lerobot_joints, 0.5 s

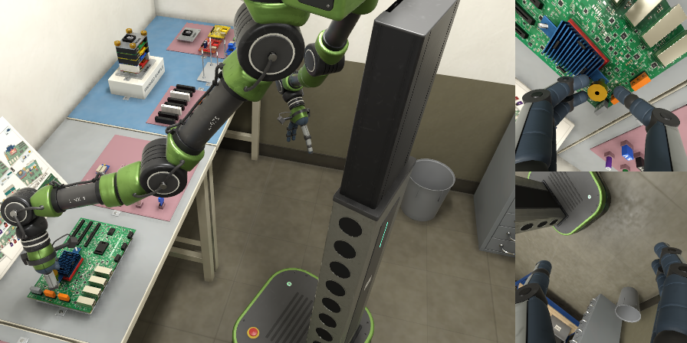R joints 35 19 32 -4 -109 -6, 293 -377 800, -26 18 -95, 83 -46 -31, 126, tips 0 -75 146, 12 74 147, -12 74 147. L joints 40 30 50 -28 -91 -67, 476 591 939, 15 -8 -99, -85 49 -17, 31, tips 0 25 145, 12 -23 146, -12 -24 146. Torso joints 835. Base. Camera -332 883 2000, 39 -60 -70, -83 -56 2
{"right_j1.pos": 35.2, "right_j2.pos": 18.9, "right_j3.pos": 32.1, "right_j4.pos": -3.8, "right_j5.pos": -109.1, "right_j6.pos": -5.7, "right_grip.pos": 100, "right_thumb_x.pos": 0.0, "right_thumb_y.pos": -74.9, "right_thumb_z.pos": 145.6, "right_index_x.pos": 11.5, "right_index_y.pos": 73.7, "right_index_z.pos": 146.7, "right_middle_x.pos": -11.5, "right_middle_y.pos": 73.7, "right_middle_z.pos": 146.7, "left_j1.pos": 39.9, "left_j2.pos": 29.8, "left_j3.pos": 50.0, "left_j4.pos": -28.4, "left_j5.pos": -90.8, "left_j6.pos": -67.4, "left_grip.pos": 24, "left_thumb_x.pos": 0.0, "left_thumb_y.pos": 24.5, "left_thumb_z.pos": 145.0, "left_index_x.pos": 11.5, "left_index_y.pos": -22.9, "left_index_z.pos": 146.4, "left_middle_x.pos": -11.5, "left_middle_y.pos": -23.9, "left_middle_z.pos": 146.1, "t1.pos": 834.6, "forward.pos": 0.0, "left.pos": 0.0, "turn_left.pos": 0.0}

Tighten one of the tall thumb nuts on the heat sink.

{"right_j1.pos": 35.2, "right_j2.pos": 18.9, "right_j3.pos": 32.2, "right_j4.pos": -3.8, "right_j5.pos": -109.2, "right_j6.pos": -5.7, "right_grip.pos": 100, "right_thumb_x.pos": 0.0, "right_thumb_y.pos": -74.8, "right_thumb_z.pos": 145.6, "right_index_x.pos": 11.5, "right_index_y.pos": 73.6, "right_index_z.pos": 146.8, "right_middle_x.pos": -11.5, "right_middle_y.pos": 73.6, "right_middle_z.pos": 146.8, "left_j1.pos": 39.8, "left_j2.pos": 27.5, "left_j3.pos": 53.8, "left_j4.pos": -30.6, "left_j5.pos": -81.9, "left_j6.pos": -85.6, "left_grip.pos": 13, "left_thumb_x.pos": 0.0, "left_thumb_y.pos": 16.8, "left_thumb_z.pos": 145.0, "left_index_x.pos": 11.5, "left_index_y.pos": -16.6, "left_index_z.pos": 146.4, "left_middle_x.pos": -11.5, "left_middle_y.pos": -16.3, "left_middle_z.pos": 146.1, "t1.pos": 834.6, "forward.pos": -0.2, "left.pos": 0.0, "turn_left.pos": 0.0}
